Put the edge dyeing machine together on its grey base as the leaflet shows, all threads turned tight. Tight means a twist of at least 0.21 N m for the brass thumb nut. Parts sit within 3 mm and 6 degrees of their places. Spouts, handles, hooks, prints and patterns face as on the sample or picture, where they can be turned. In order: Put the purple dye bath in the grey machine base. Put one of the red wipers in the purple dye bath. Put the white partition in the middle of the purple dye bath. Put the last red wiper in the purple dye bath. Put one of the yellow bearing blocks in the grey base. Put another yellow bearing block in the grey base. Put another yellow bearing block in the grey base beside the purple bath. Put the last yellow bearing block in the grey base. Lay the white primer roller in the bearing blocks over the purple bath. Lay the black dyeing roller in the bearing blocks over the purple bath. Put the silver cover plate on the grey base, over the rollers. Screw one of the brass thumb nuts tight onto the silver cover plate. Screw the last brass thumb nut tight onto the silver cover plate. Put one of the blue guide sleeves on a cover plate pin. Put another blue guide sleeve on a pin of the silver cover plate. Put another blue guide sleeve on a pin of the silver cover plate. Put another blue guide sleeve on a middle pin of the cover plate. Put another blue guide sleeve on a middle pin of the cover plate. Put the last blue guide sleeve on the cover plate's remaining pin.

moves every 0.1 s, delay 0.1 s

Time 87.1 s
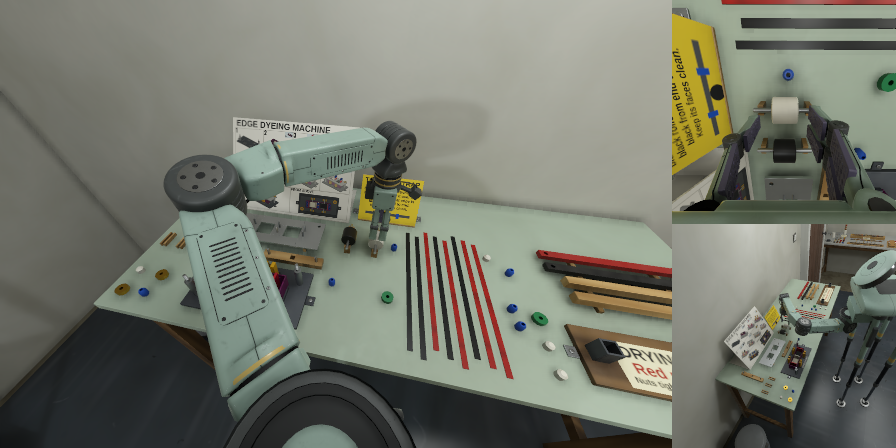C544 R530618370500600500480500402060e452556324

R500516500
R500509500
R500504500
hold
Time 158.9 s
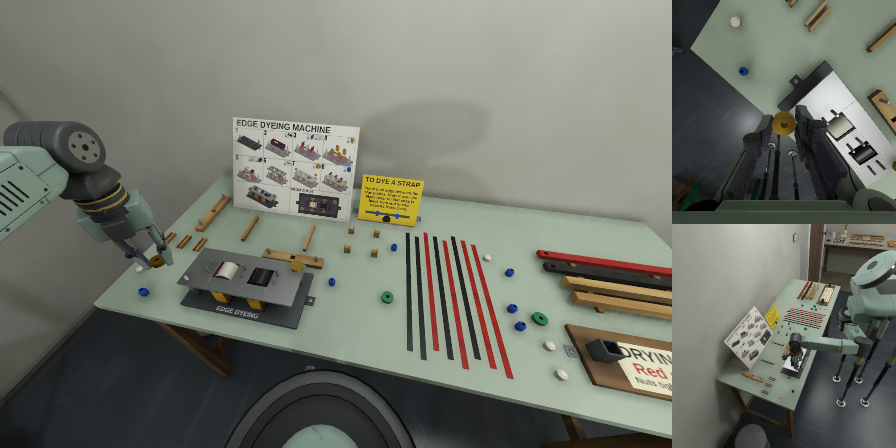C544 R406599329499600500580500560028e413546239

R516503499500484499500e499502499
R507507500500492499500e500500499
R502508500
R500506501
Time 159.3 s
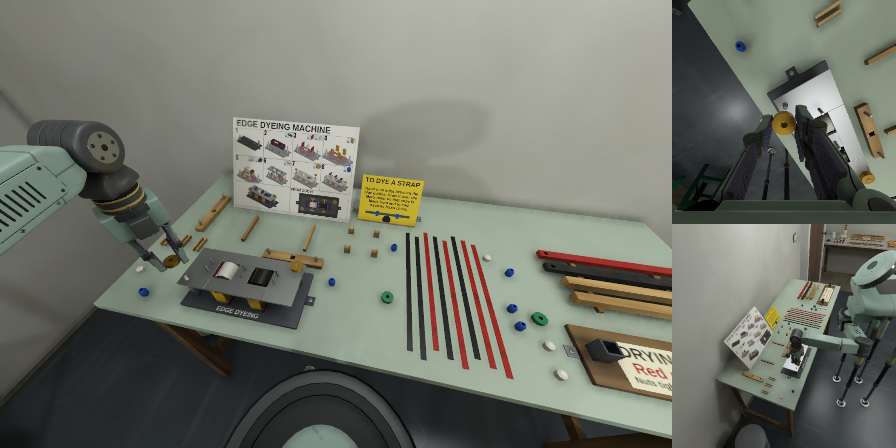C544 R412600329500600500566500575028e413547239

hold
R500500500
hold
R500500500
R500505500
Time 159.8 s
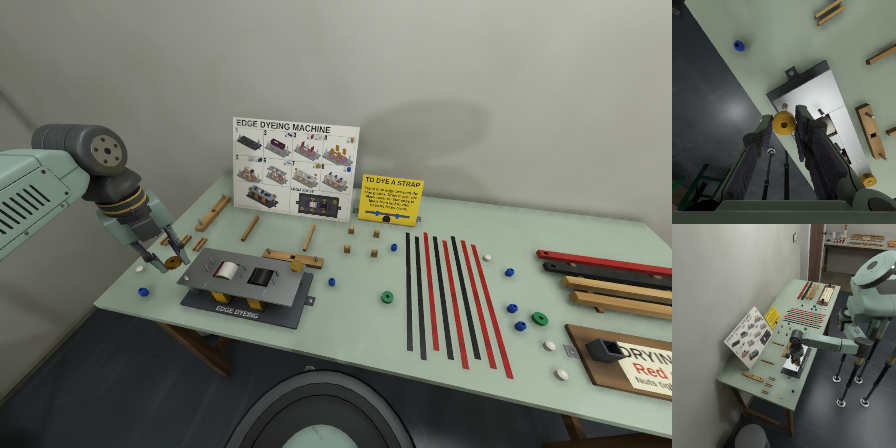C544 R412601329500600500567500575028e413547239

R500511501
R500517501
R500519501
R501516500
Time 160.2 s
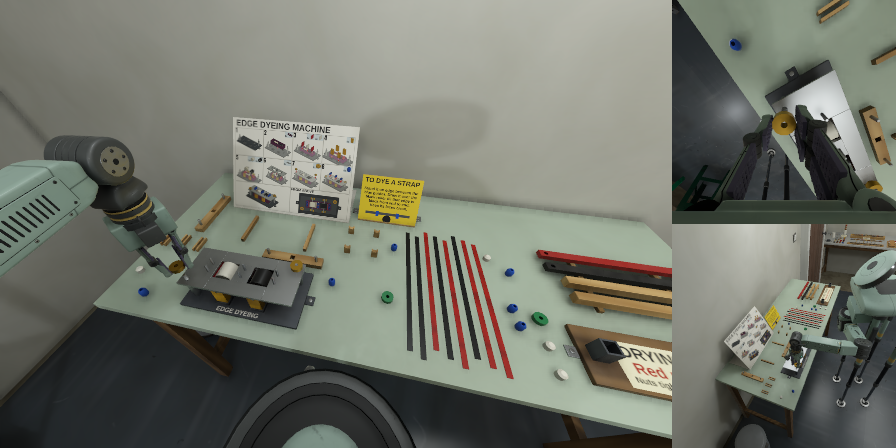C544 R412606329500600500567500575028e412549239

R500511500
R500508500
R500506500
R500504500
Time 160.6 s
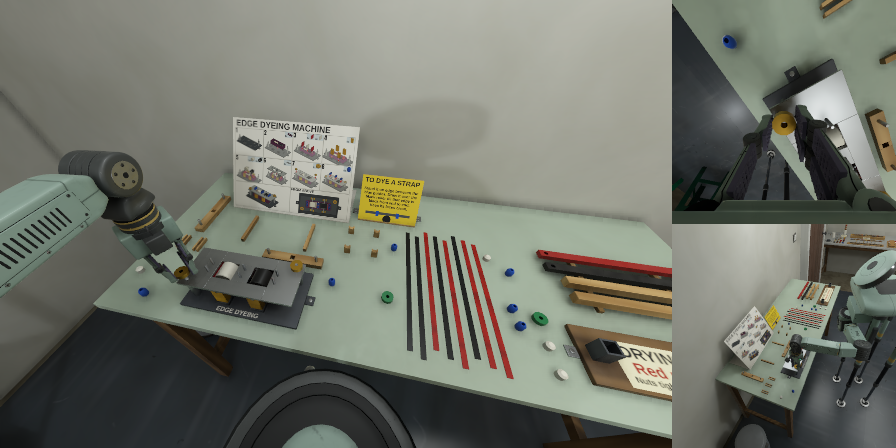C544 R412611329500600500567500575028e411551239

hold
hold
hold
R500503500
R500507500
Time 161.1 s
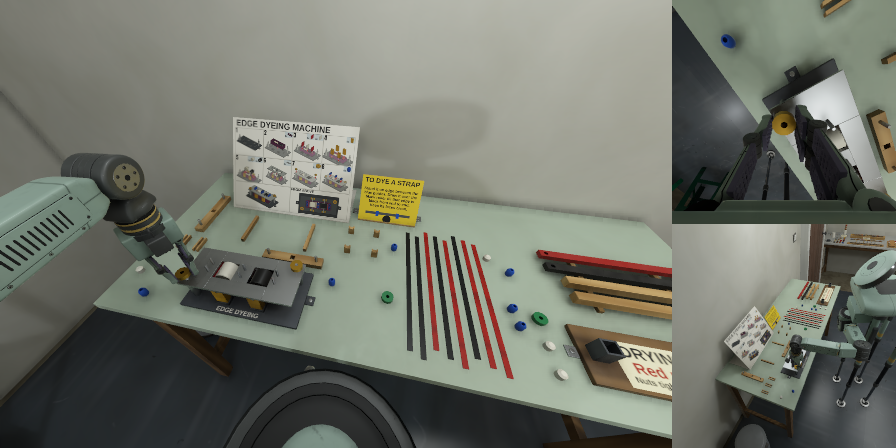C544 R412612329500600500567500575028e411552239

R500506500
hold
hold
R500501500500521500500
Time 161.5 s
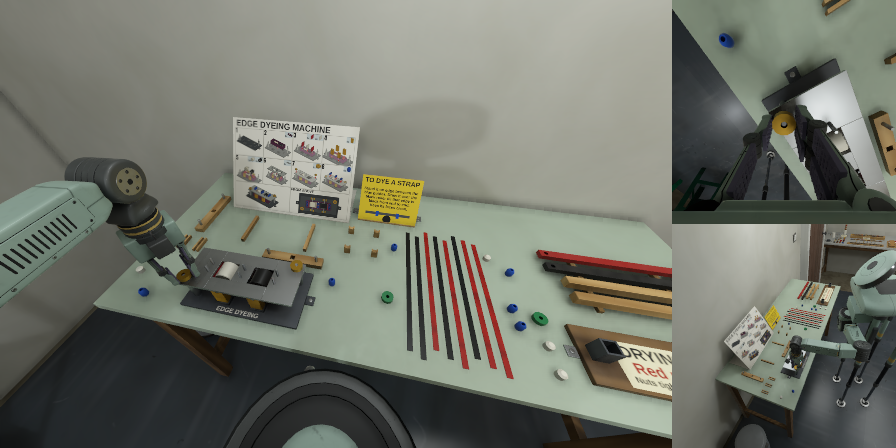C544 R412614329500600500566500575028e411553239

R501501500500542500500
R501501500500552500500
R501501500500552500500
R501501500500553500500
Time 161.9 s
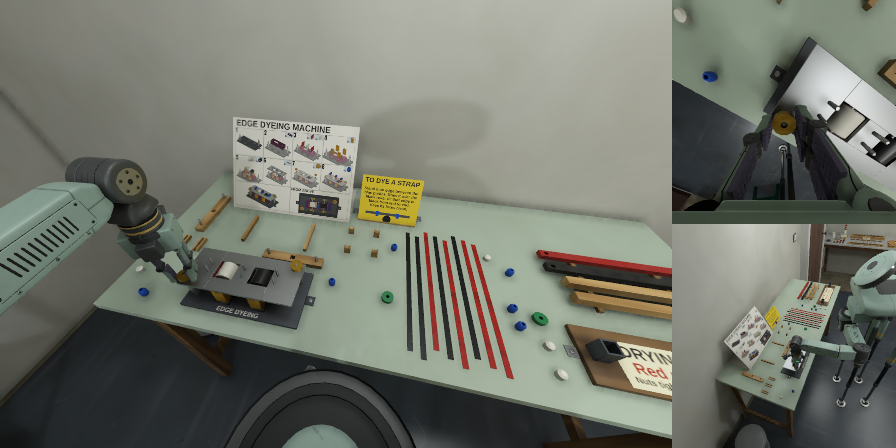C544 R412614329500600500597500526028e410556239

R501501500500552500500
R501501500500552500500
R501501500500552500500
R501501500500553500500
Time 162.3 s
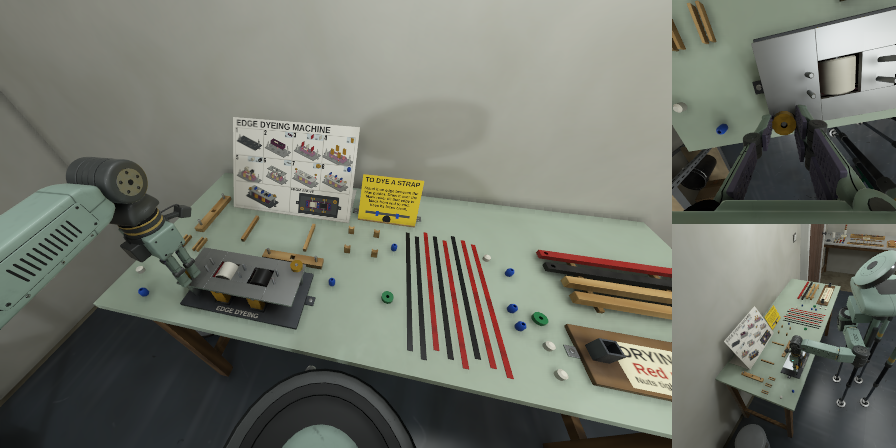C544 R412614329500600500587500451028e409561240

R501501500500553500500
R501501500500554500500
R501501499500553500500
R501501499500552500500
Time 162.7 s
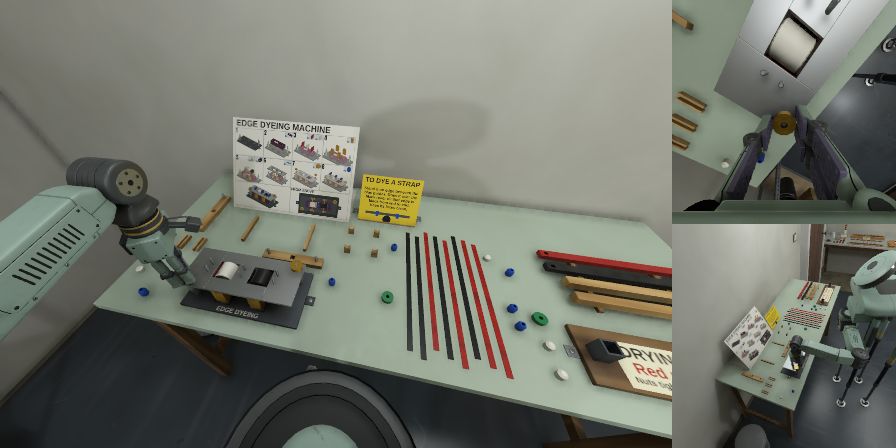C544 R412614329500600500529500404028e408566240

R501501499500553500500e501495499
R501501500500552500500
R501501499500553500500
R501501499499553500500
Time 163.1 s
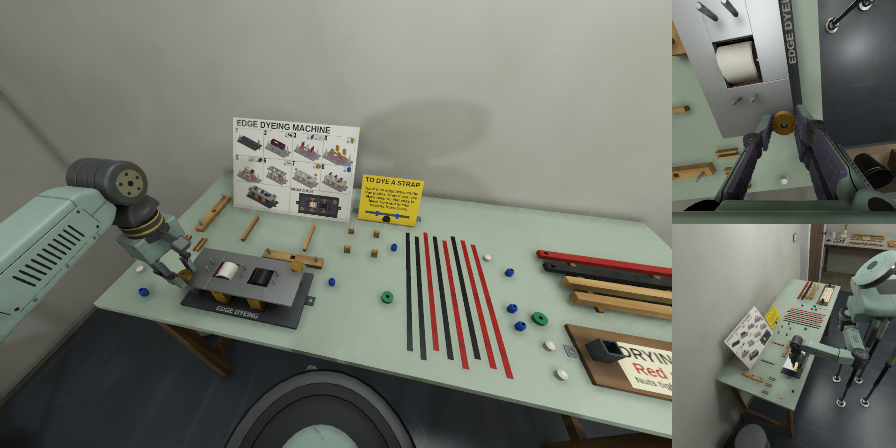C544 R412614329500600500454500411028e408566240

R501501499499553500500
R500501499499553500500
R500501499499549500500
R501501499500531500500
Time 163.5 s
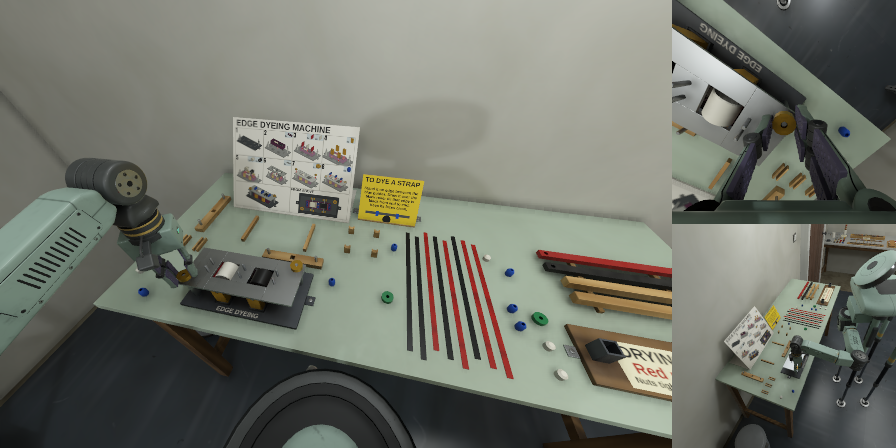C544 R412614329500600500405500467028e407570240

R501500500500512500500
hold
hold
R500501499499500500510
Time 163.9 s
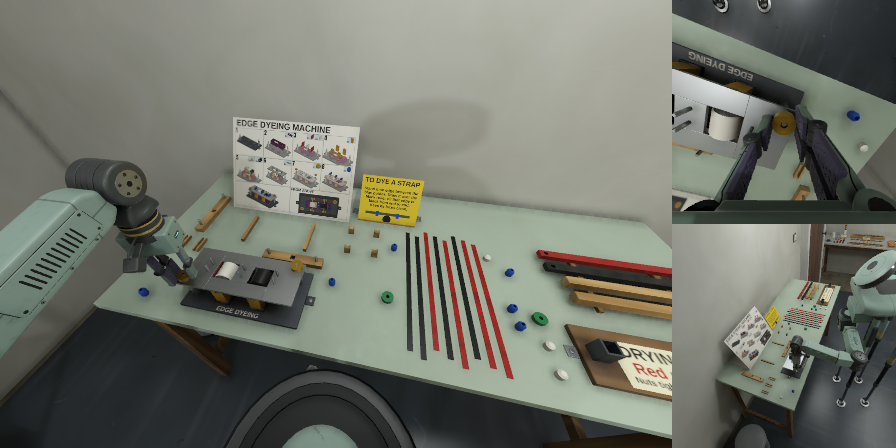C544 R412614329500600501401500486028e407571240

R500501499499500500509
R500500500
hold
R500500500500497500500
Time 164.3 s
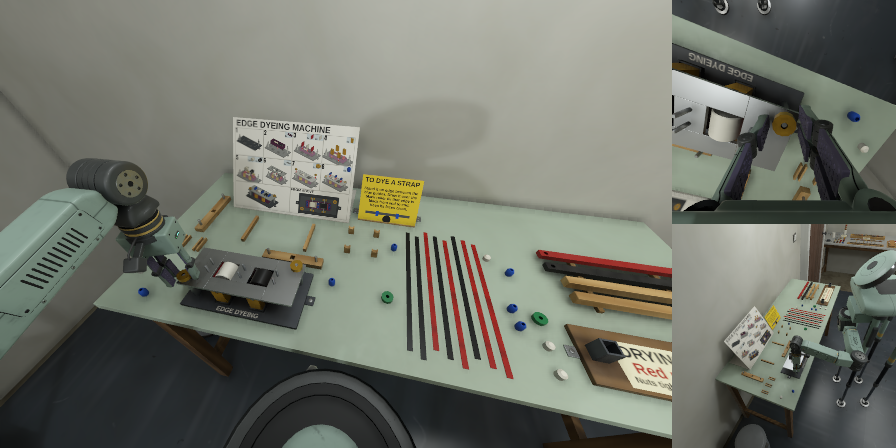C544 R412614329500600500401500486037e407571241

R500500500500478500500
R500500501500457500500
R500500501500447500500
R500501500501446500500
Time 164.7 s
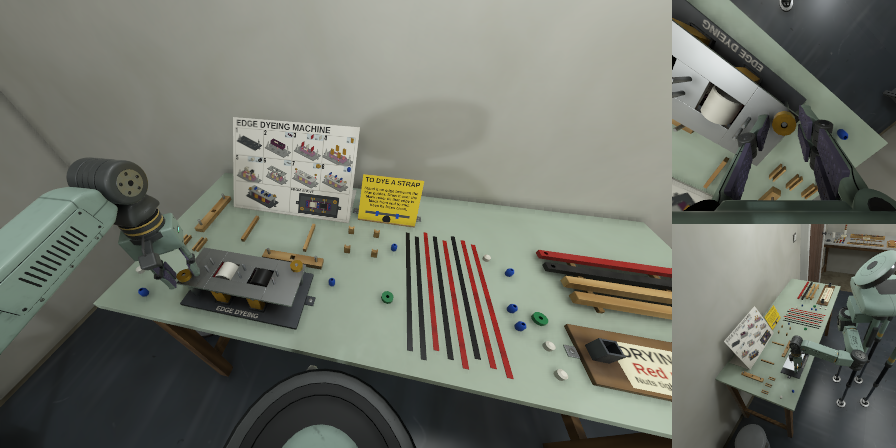C544 R412614329500600500416500446037e407569241

R500500500501446500500
R500500500500446500500
R500500500500445500500
R499500500500445500500
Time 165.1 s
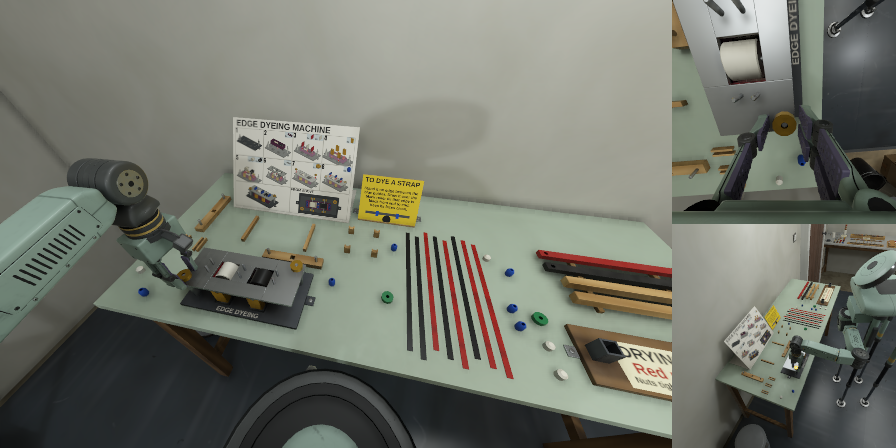C544 R412614329500600500479500402037e408566240

R500500500500445500500
R500500500500446500500
R500500500500445500500
R500500500501446500500
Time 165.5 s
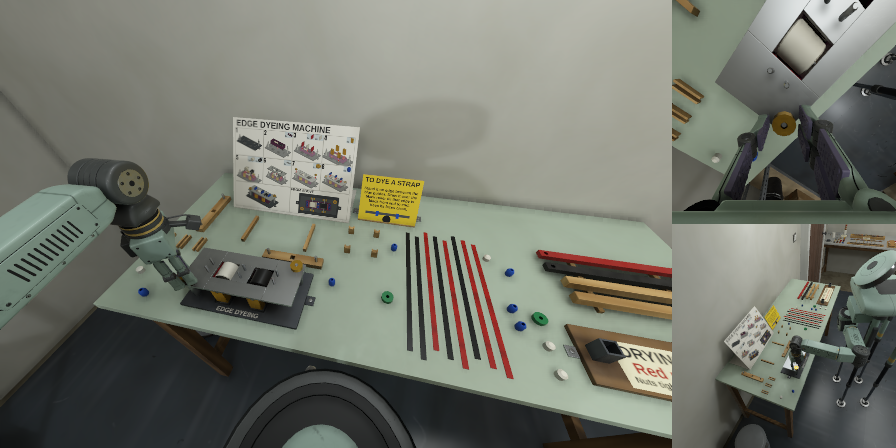C544 R412614329500600500556500417037e409561240

R500499499501445500500
R500500499500446500500
R500500500500445500500
R500500501500446500500
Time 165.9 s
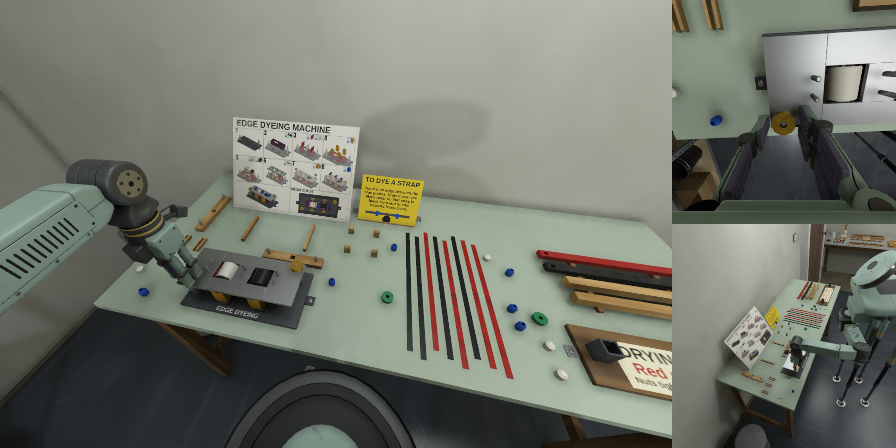C544 R412614329500600500599500484037e410555239

R500500500500447500500
R500499500500445500500e501497499
R500500499500445500500e500501499
R500500500500445500500e500499499
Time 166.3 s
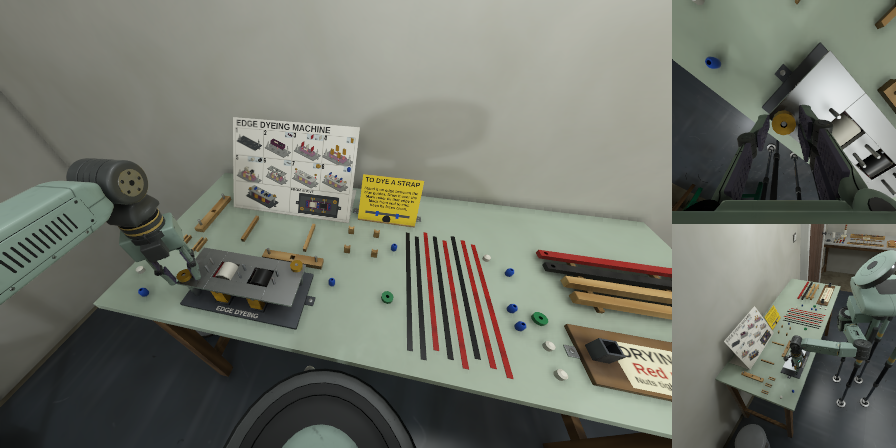C544 R412614329500600500580500560037e412551239

R500500500500445500500e499503499
R500500500500445500500
R500501500500445500500e502495499
R500499500500446500500e499502500
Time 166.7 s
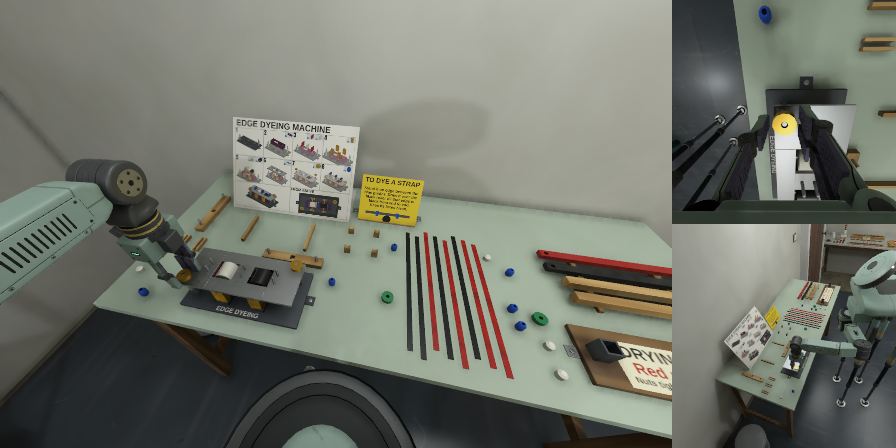C544 R412614329500600500512500599037e412551239

R501500500500447500500
R500500500500450500500e500500500
R500500500500469500500
R500500500500488500500
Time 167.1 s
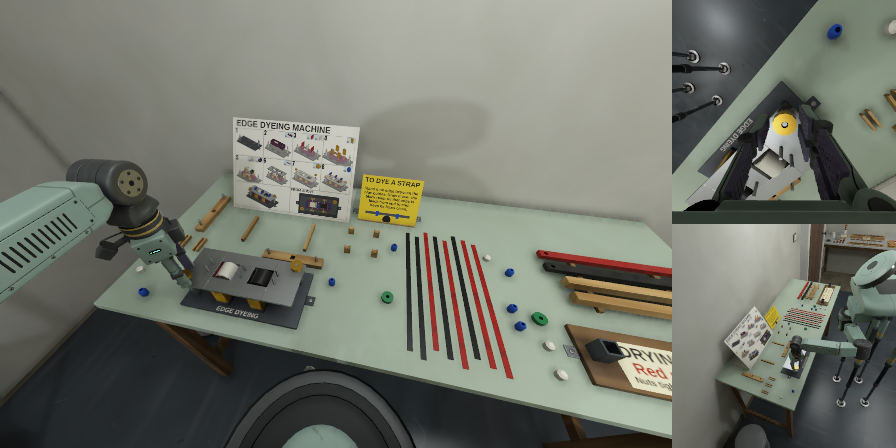C544 R412614329500600500442500581037e412550239

hold
R501500500500500500463
hold
R500500500
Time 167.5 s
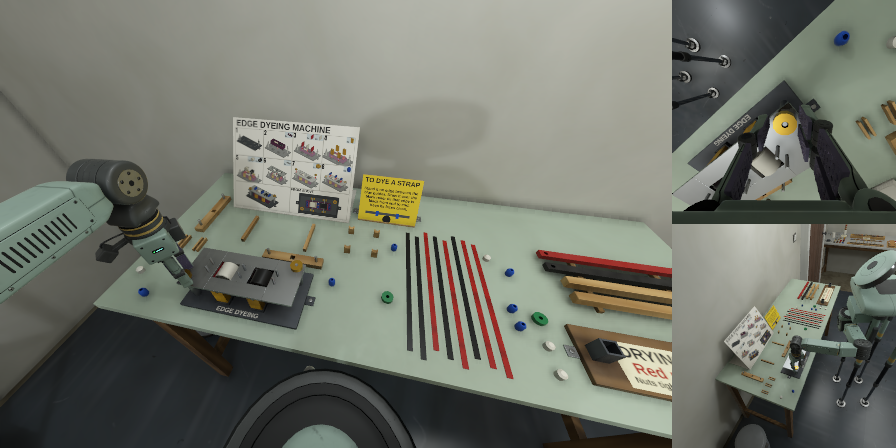C544 R412614329500600500438500578035e412550239

hold
hold
hold
hold
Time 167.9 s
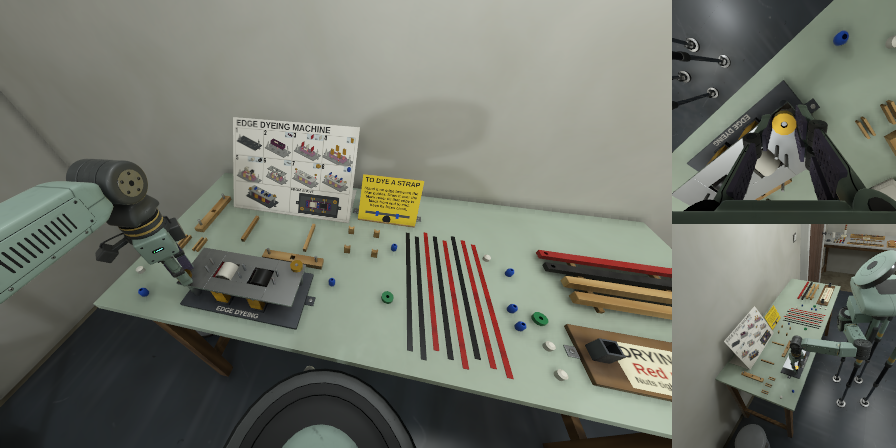C544 R412614329500600500438500578028e412550239

hold
R500500499500504500500
R500500499500523500500
R500500499500543500500
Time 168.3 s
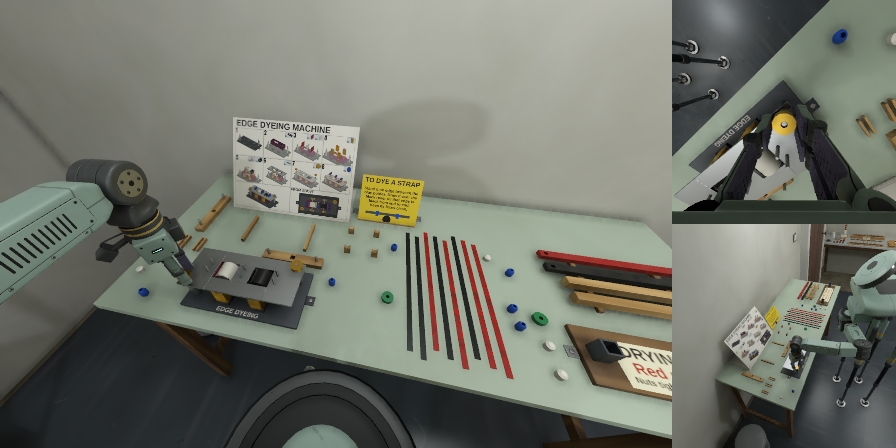C544 R412614329500600500443500582028e412550239

R500500499500553500500
R500500499500556500500
R500500499500556500500e495518501
R500500500500555500500
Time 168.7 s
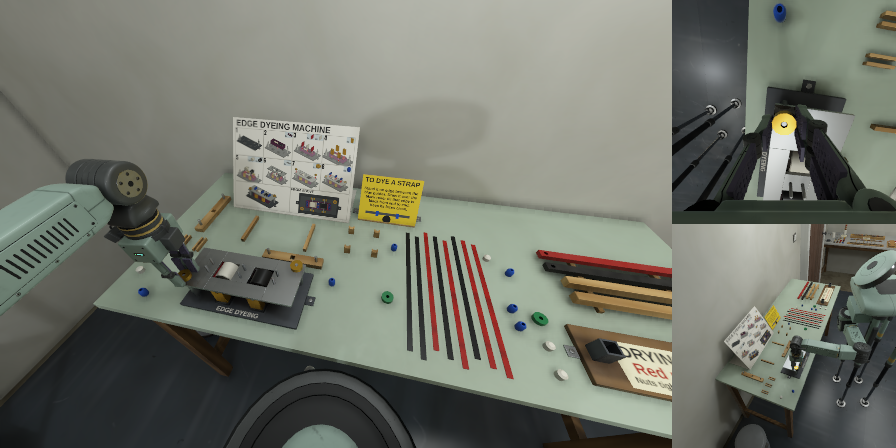C544 R412614329500600500516500599028e410556239

R500500500500555500500
R500500500500555500500
R500500500500556500500
R500500500500555500500
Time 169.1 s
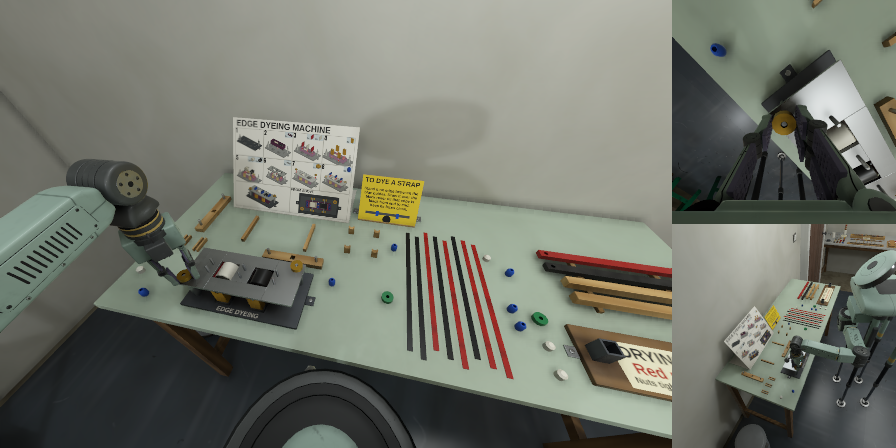C544 R412614329500600500583500556028e409562239

R500500500500556500500
R500500500500555500500
R500500500500556500500
R500500501500555500500
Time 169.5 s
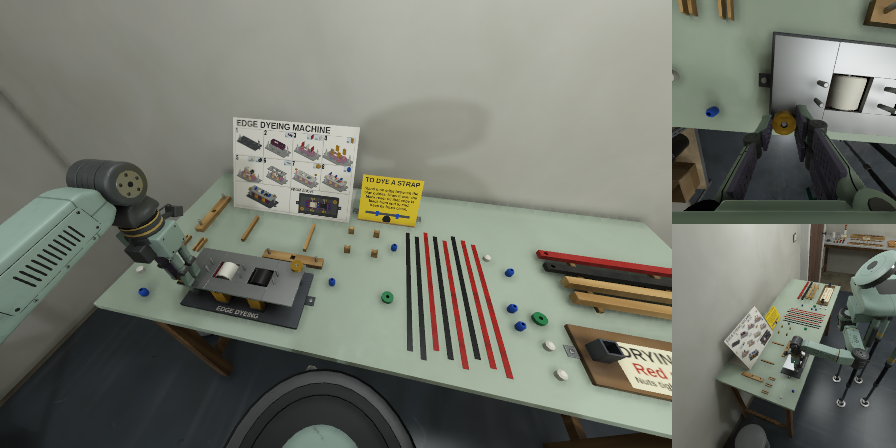C544 R412614329500600500597500478028e408566240

R500500501500555500500e501494500
R501500500500555500500
R501500500500555500500
R501500500500556500500
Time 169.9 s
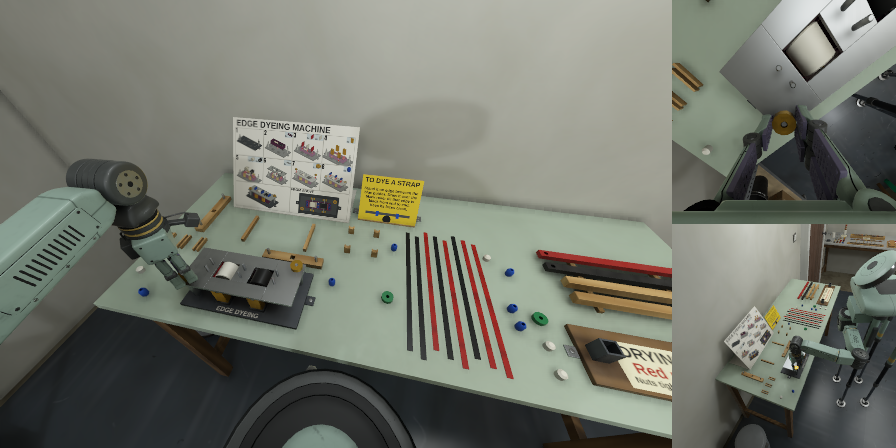C544 R412614329500600500541500409028e408567240

R501500500500554500500e500499500
R501500500500555500500e501493499
R501500500500556500500
R501500500500555500500
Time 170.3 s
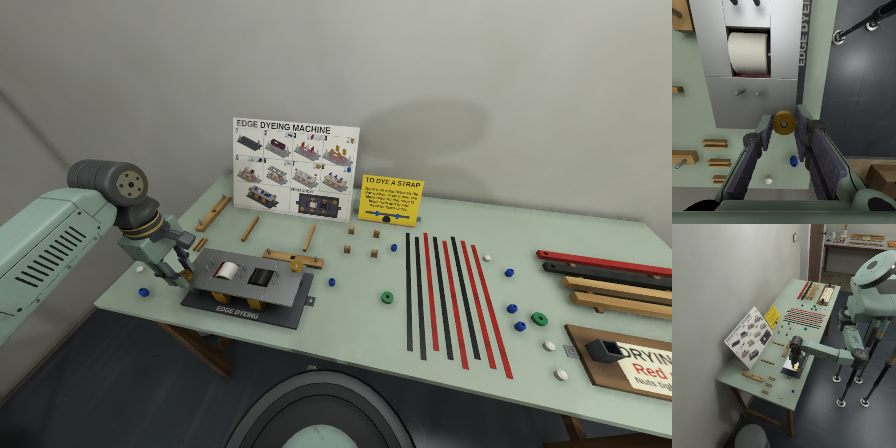C544 R412615329500600500472500404028e408567240

R501500500500555500500
R501500500500555500500
R501500499500556500500
R501500499500551500500
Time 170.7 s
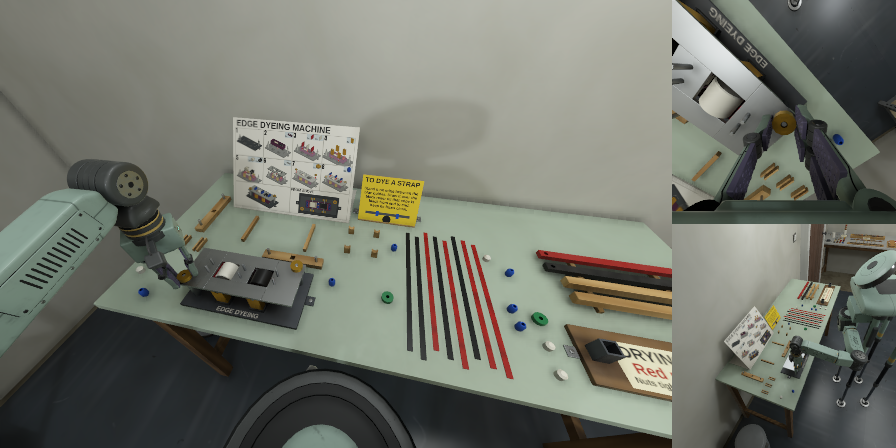C544 R412615329500600500411500455028e407570240

R501500499499532500500
hold
hold
R501500499500500500500
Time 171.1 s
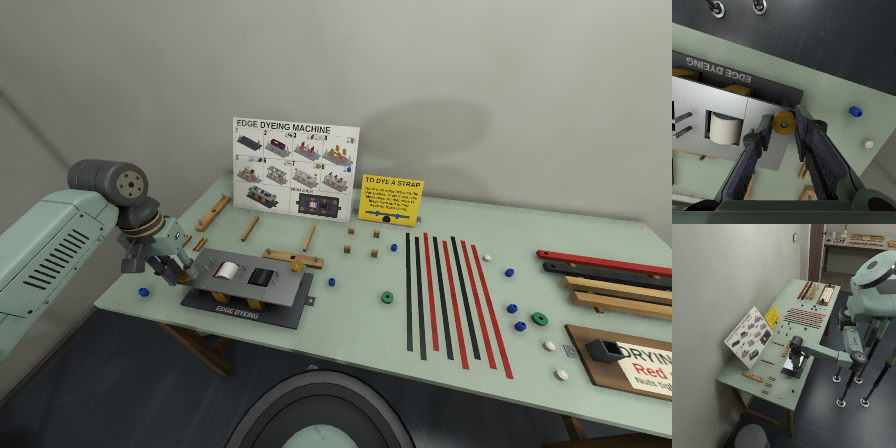C544 R412615329500600500400500492028e407572241

hold
R501500499500500500510
R501500499499499500509
hold
R500500501500500500500
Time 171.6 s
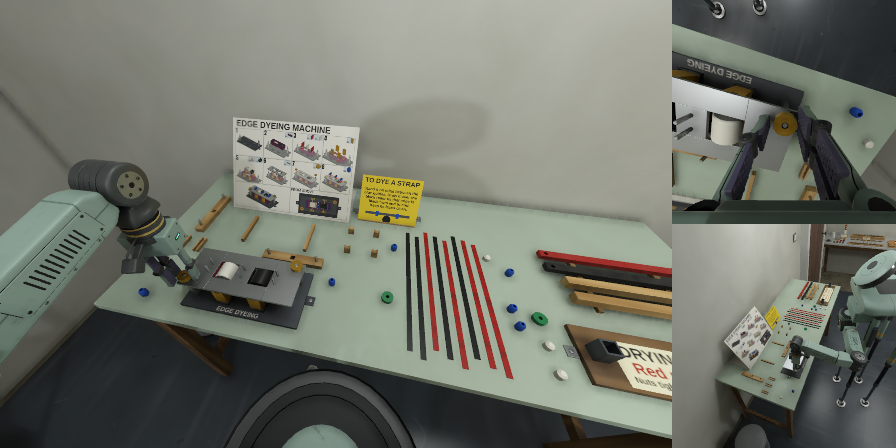C544 R412615329500600500400500492037e407572241

R499500501500496500500
R499500500500477500500
R500500500500457500500
R500500500500447500500
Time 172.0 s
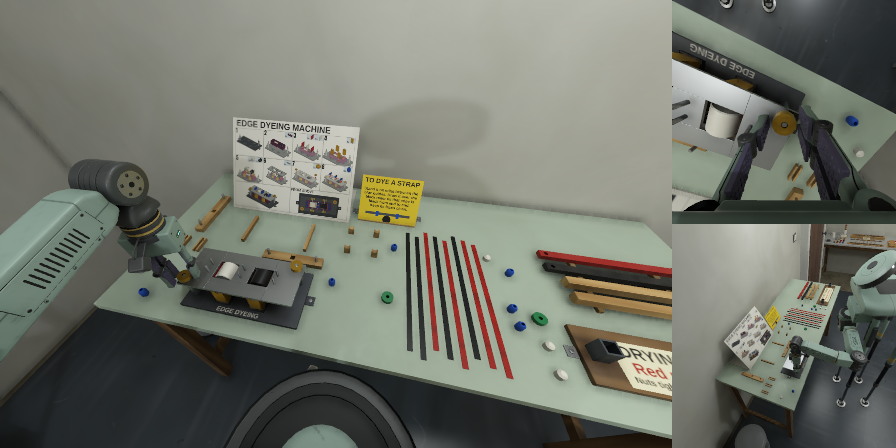C544 R412615329500600500405500470037e407571241

R500500500500445500500
R500500500500444500500
R500500500500444500500
R500500500501444500500
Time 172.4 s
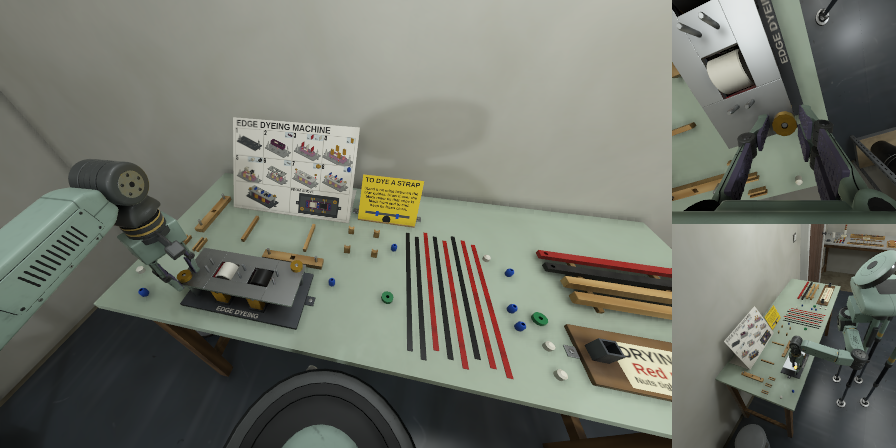C544 R412615329500600500457500410037e407568240

R499500500501444500500
R499500500500444500500
R500499500500444500500
R500500500500445500500
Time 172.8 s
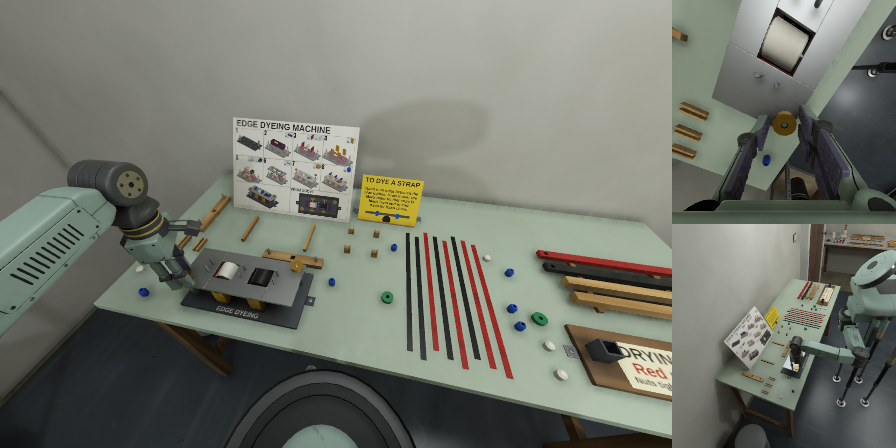C544 R412615329500600500537500407037e408563240

R499500499500445500500
R500500500500445500500
R500500500500444500500
R500500500500444500500
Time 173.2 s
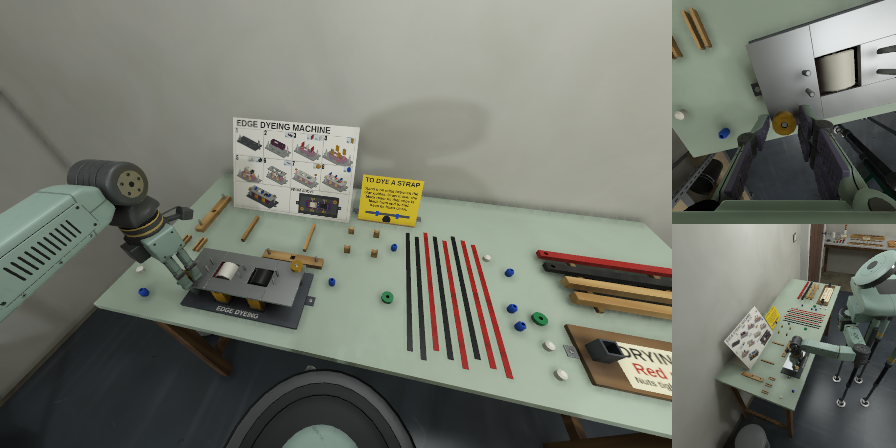C544 R412615329500600500593500464037e409558239

R500499500500445500500
R500500499500444500500
R500500500501444500500
R500500500500445500500e501498499
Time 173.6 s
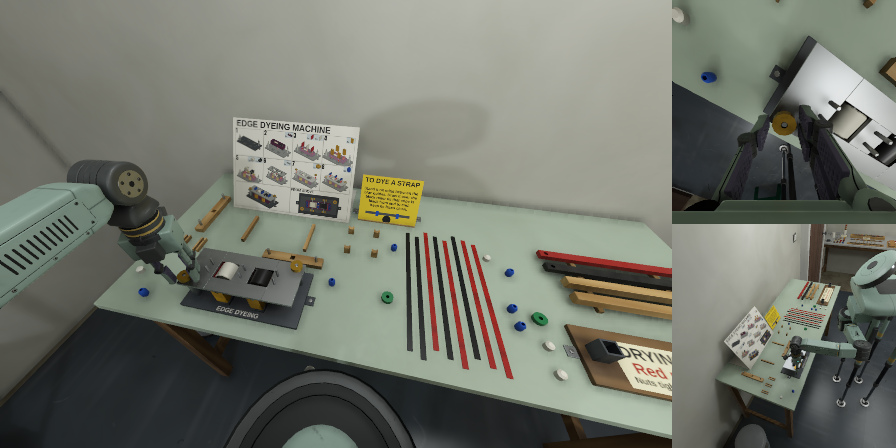C544 R412615329500600500590500544037e411552239

R500500500500444500500
R500500500500445500500e499503500
R501499499500445500500e498505500
R501500500500445500500
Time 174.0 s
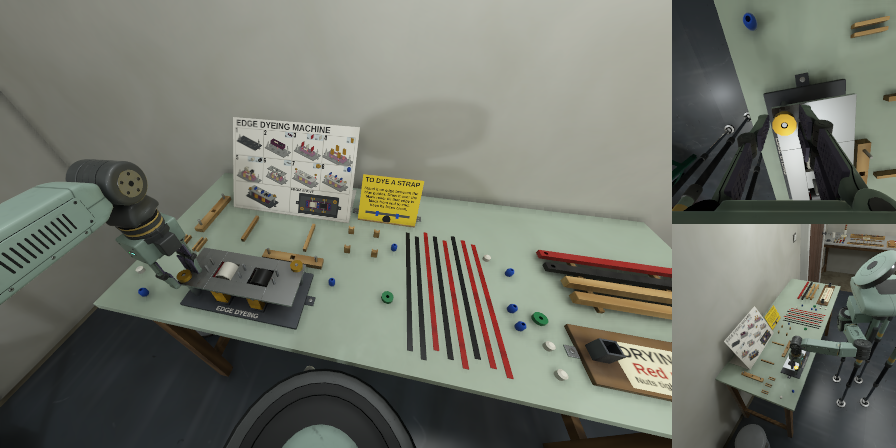C544 R412614329500600500529500596037e412551239

R500500500500445500500e500501500
R500500500500444500500e499503500
R500501500500444500500
R500500500500444500500
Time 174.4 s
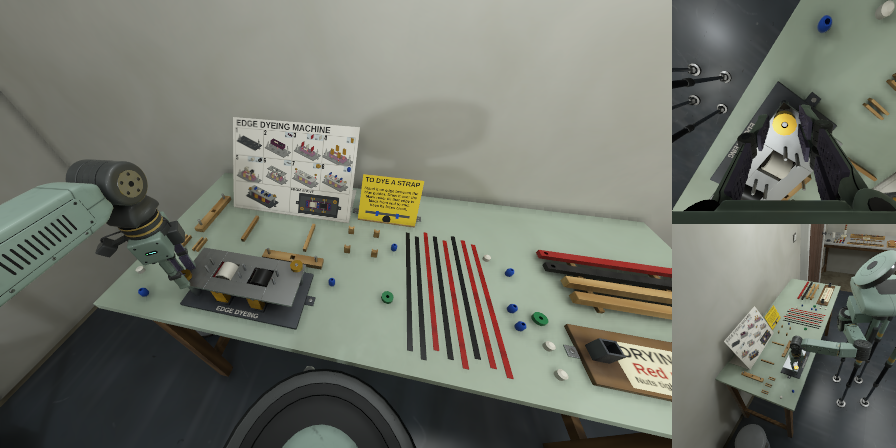C544 R412614329500600500450500587037e412551239

R501500500500448500500
R500500500500468500500
R500500500500488500500
hold
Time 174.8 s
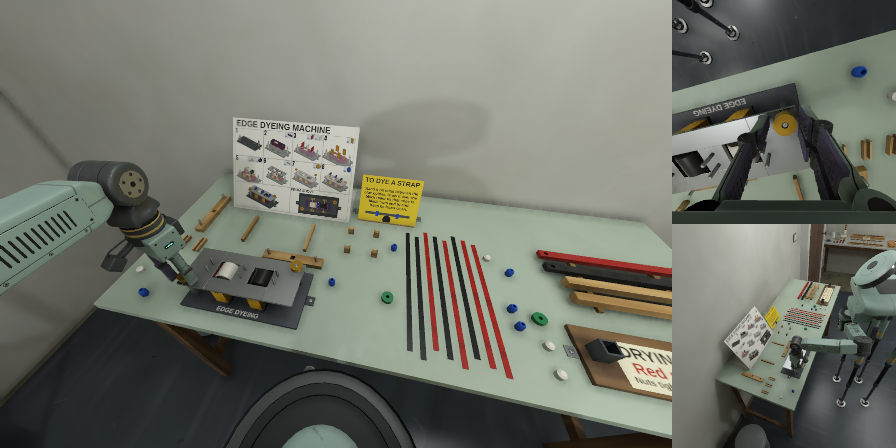C544 R412615329500600500410500543037e414545239

R500500500500500500463
hold
hold
hold
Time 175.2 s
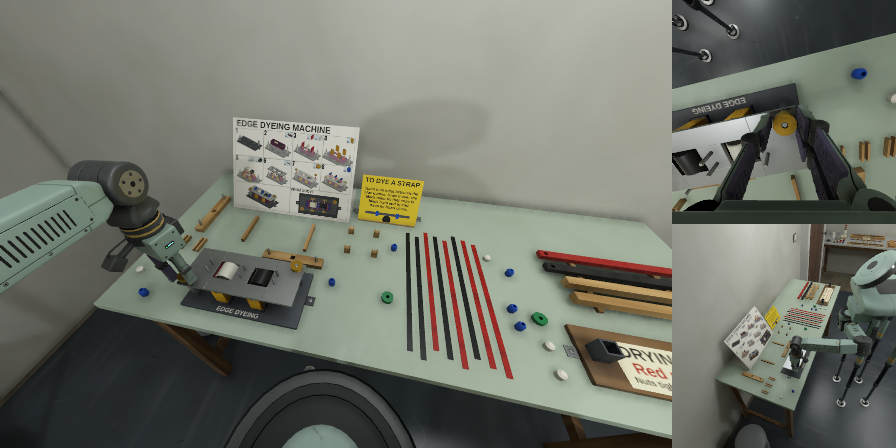C544 R412615329500600500409500542029e414545239

hold
hold
R500500500500504500500
R500500500500523500500
